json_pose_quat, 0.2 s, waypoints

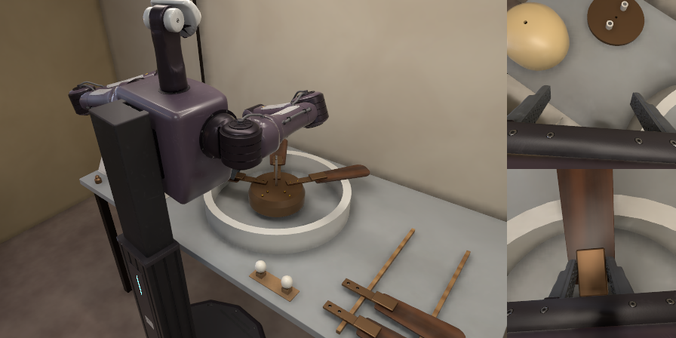R 374 172 109, -16 35 -92, 91 40 0, 39. L 362 434 235, 44 31 -84, 59 -81 1, 110. Base. Camera -466 -842 944, 58 62 -53, 72 -70 -4
{"right": {"position": [0.374, 0.172, 0.109], "rotation": [0.165, -0.535, -0.822, -0.107], "gripper": 0.039}, "left": {"position": [0.362, 0.434, 0.235], "rotation": [0.082, -0.913, -0.298, -0.268], "gripper": 0.110}, "base": [0.000, 0.000, 0.000]}

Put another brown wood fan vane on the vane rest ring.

{"right": {"position": [0.374, 0.172, 0.107], "rotation": [0.161, -0.540, -0.820, -0.101], "gripper": 0.057}, "left": {"rotation": [0.081, -0.914, -0.297, -0.265]}, "base": [0.000, 0.001, 0.001]}
